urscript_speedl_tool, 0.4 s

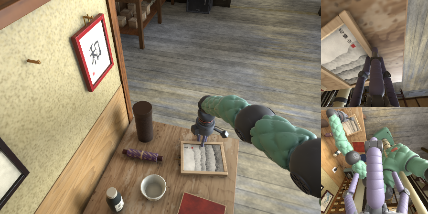R 406 226 438, 0 100 0, 98 0 19, 102. L 177 887 658, 0 100 0, 6 0 100, 22. Camera 909, -2 70 71, 100 2 0

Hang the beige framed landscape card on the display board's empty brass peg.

speedl(in_tool([0.000, -0.001, 0.000, 0.00, 0.00, 0.00]), a=5) # right
rq_move(0) # right
speedl(in_tool([0.015, -0.013, -0.116, 0.01, 0.11, 0.02]), a=5) # left
rq_move(254) # left
